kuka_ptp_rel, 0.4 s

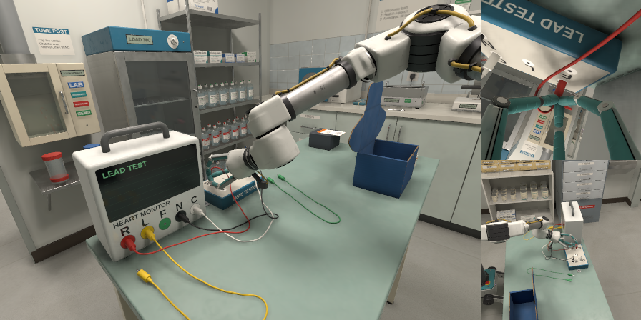R joints 129 34 -132 98 -141 46 -164, 827 -188 77, 87 -3 -49, 10 99 10, 0, tips 0 -11 197, 1 0 199, -6 0 201. Torso joints 218. Base. Camera 292 231 387, 65 -67 -36, -73 -68 -4

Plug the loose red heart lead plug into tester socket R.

PTP_REL {A1 0.03, A2 0.05, A3 0.03, A4 0.22, A5 -0.10, A6 0.17, A7 0.09}
GRIP(16.2)
SET_thumb({thumb_x 0.0, thumb_y 3.9, thumb_z -1.9})
SET_index({index_x -5.3, index_y -3.4, index_z -3.4})
SET_middle({middle_x 5.2, middle_y -3.3, middle_z -3.6})
SET_base({forward 0.3, left -0.1, turn_left 0.01})
